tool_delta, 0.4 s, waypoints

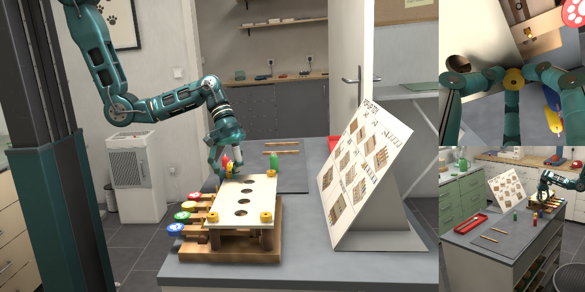R -3 357 952, 0 100 1, -46 -1 89, 21, tips 0 -17 151, 19 11 152, -14 8 151. Base. Camera 466, -3 28 96, 100 10 0

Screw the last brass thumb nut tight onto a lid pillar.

R499498500501500582488t500506498i490495495m511493494 B500500500
